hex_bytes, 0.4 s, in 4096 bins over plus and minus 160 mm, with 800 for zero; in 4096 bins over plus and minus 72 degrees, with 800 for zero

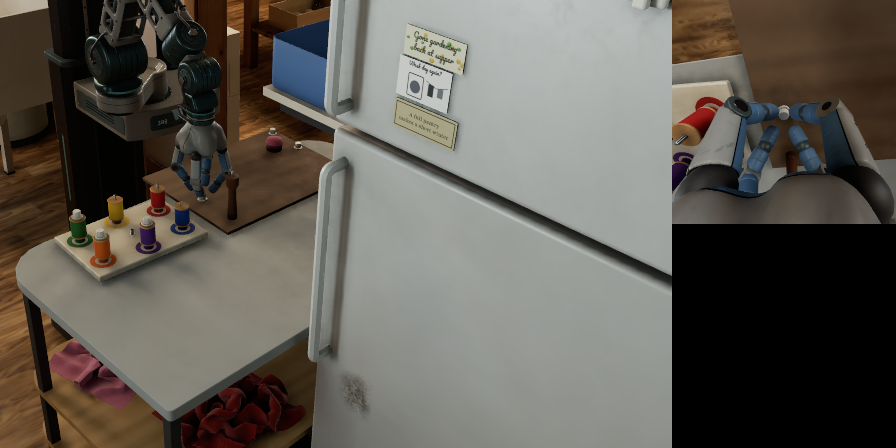R -236 941 1603, 0 100 0, 100 0 -10, 26, tips 0 -23 157, 23 0 157, 0 23 157, -23 0 157. Camera 988, 4 54 84, 100 -7 0

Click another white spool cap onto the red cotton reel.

7FF7FF8BD800800800D5E800800800800800800800800800800800800
